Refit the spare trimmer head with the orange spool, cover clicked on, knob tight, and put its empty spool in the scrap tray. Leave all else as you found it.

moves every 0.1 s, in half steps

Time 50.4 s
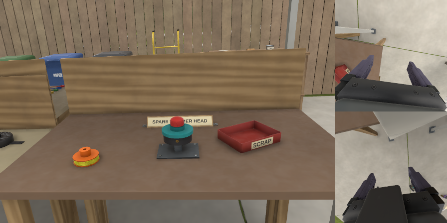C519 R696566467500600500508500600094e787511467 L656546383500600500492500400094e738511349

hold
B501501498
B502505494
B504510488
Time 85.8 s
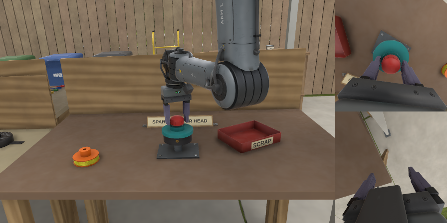C519 R661589429500600500597500474094e645533340 L503589470500600500401500487058e533535384

L500500500500608500500
L500500500498608501500
L500500500498610501500
L498500501500610500500
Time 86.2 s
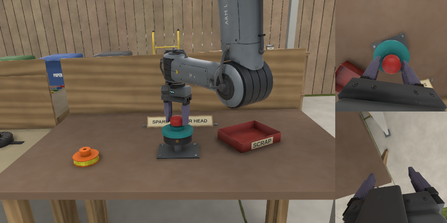C519 R661589429500600500597500474094e645533340 L503589470500600500424500565058e536535388

L500500500500610500500e519500529
L502500499500610500500
L500500500500608500500
L500500500500610500500
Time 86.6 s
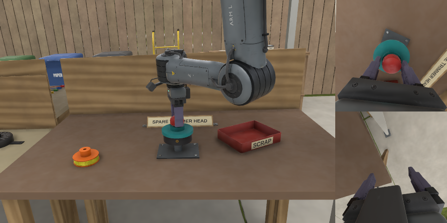C519 R661589429500600500597500474094e645533340 L503589470500600500497500600058e539535394

L500500500500610500500
L500500500500610500500e509498524
L500500500498608501500e505498513
L500500500498610501500e501500504
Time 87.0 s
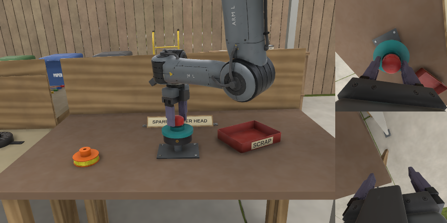C519 R661589429500600500597500474094e645533340 L503589470500600500565500576058e541535398

L500500500500610500500e501498504
L500500500500594500500e501498502
L501500502500550500500
L500500500500514500500
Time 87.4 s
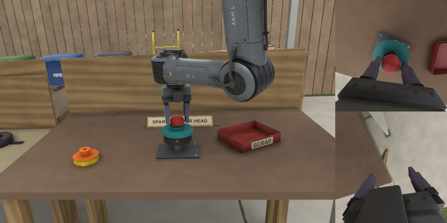C519 R661589429500600500597500474094e645533340 L503589470500600500599500512058e541535399

hold
hold
L500500500500498500460
L500500500500500500460
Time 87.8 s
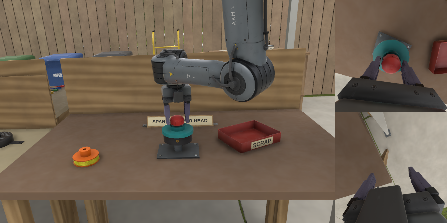C519 R661589429500600500597500474094e645533340 L503589470500600500599500512058e541535399

L500500500500500500460
hold
hold
L500500500500500500460
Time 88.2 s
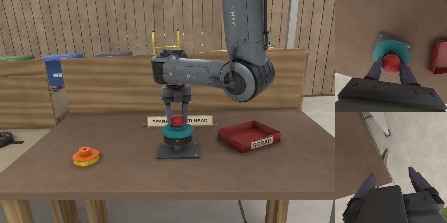C519 R661589429500600500597500474094e645533340 L503589470500600500599500512047e541535399

L500500500500500500490
L500500500500500500490
L500500500500482500490
L500500500500440500500
L500500500500406500500
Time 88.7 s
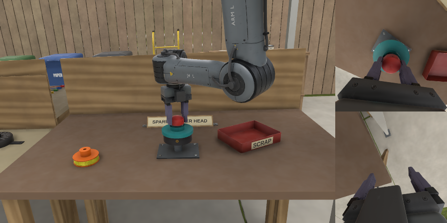C519 R661589429500600500597500474094e645533340 L503589470500600500595500532047e541535397

L500500500500392500500
L500500500500390500500
L500500500500390500500
L500500500500388500500
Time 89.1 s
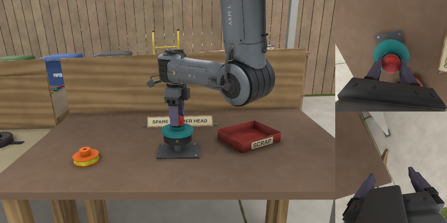C519 R662589429500600500597500474094e645533340 L503589470500600500531500595047e538535391

L499500498500388500500
L499500498500392500500
L499500498500392500500
L499500498500390500500
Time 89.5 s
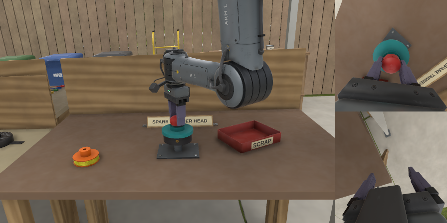C519 R661589429500600500597500474094e645533340 L503589470500600500450500586047e536535387

L499500498500390500500
L499500496500390500500
L499500496500390500500
L499500496500390500500
